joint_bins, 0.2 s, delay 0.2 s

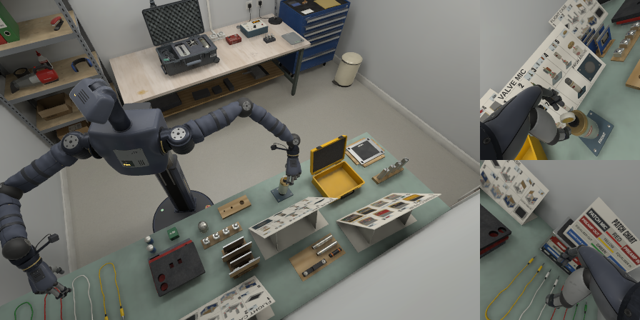R joints 69 58 -66 101 75 -61 9, 580 -240 1124, 0 0 -100, 84 54 0, 71, tips 15 4 125, 23 89 126, 7 90 126, -10 40 66, -21 39 59. L joints 80 123 -124 65 -15 52 82, 99 740 998, 4 -1 -100, -100 1 -4, 42, tips 15 -18 125, 24 -76 125, 6 -75 125, -10 -41 65, -22 -39 59. Torso joints 839. Base. Camera 757 472 2153, -57 1 -82, 5 100 -3

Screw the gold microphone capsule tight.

128 128 128 127 128 128 128 188 128 128 128 128 128 128 128 128 128 128 128 128 128 128 128 114 129 134 148 134 93 152 113 128 128 128 128 128 128 128 128 128 128 128 128 128 128 128 128 128 128 128
